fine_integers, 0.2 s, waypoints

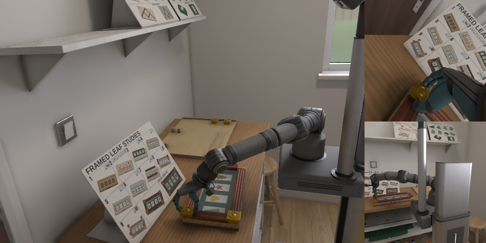R 465 481 54, 0 0 -100, 100 7 0, 39, tips 13 14 104, 17 65 105, 3 65 105. Base. Camera 169 1269 702, 32 -88 -36, -95 -32 -7
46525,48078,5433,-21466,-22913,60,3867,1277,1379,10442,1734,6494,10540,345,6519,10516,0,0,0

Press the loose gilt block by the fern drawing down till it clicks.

46465,48098,5715,-21472,-22928,30,2515,1275,1378,10346,1729,6394,10549,343,6420,10527,-4,-3,1
